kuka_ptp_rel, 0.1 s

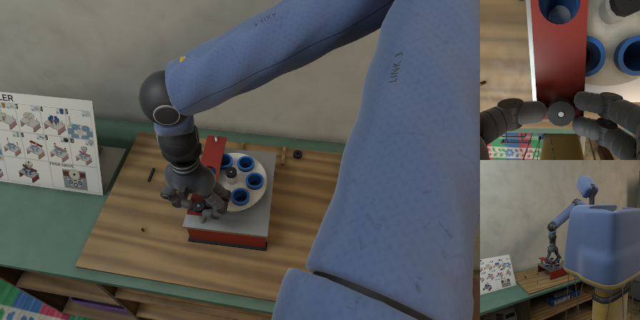R joints 108 24 -121 128 -62 -1 -71, 557 -66 170, 0 -1 -100, -18 -98 1, 29, tips 0 -26 158, 15 25 160, -15 25 160. Torso joints 836. Camera 141 -215 907, 61 6 -79, 4 -100 -4

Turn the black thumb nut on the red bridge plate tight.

PTP_REL {A1 0.25, A2 -0.19, A3 -0.28, A4 0.11, A5 0.23, A6 -0.06, A7 -10.16}
